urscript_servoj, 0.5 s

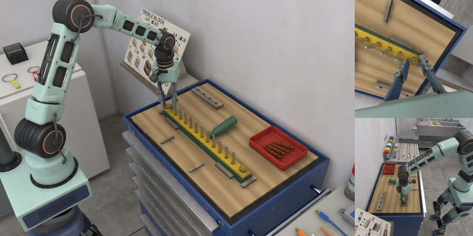R joints -23 33 -17 95 12 53 143, 539 102 73, 0 0 -100, -63 77 0, 34. Torso joints 438. Base. Camera -55 -866 905, 43 65 -63, 81 -58 -6
servoj([-0.4098, 0.5788, -0.2903, 1.6642, 0.2013, 0.9272, 2.4970])
rq_move(192)
set_torso([0.438])
set_base([0.000, 0.000, 0.0000])

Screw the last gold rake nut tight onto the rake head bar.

servoj([-0.2148, 0.5595, -0.0280, 1.6700, 0.0245, 0.9071, 1.4479])
set_base([0.000, 0.000, 0.0001])
